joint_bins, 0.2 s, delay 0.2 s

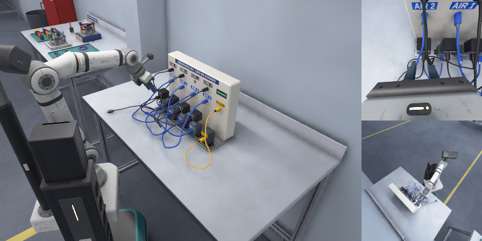R joints 51 -15 117 -3 48 5, 312 -329 163, 28 -41 -87, -82 -57 1, 29. Torso joints 312. Base. Camera -869 -287 811, 80 -13 -58, -16 -99 0

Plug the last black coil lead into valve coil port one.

125 128 124 153 138 78 66 128 128 128 128
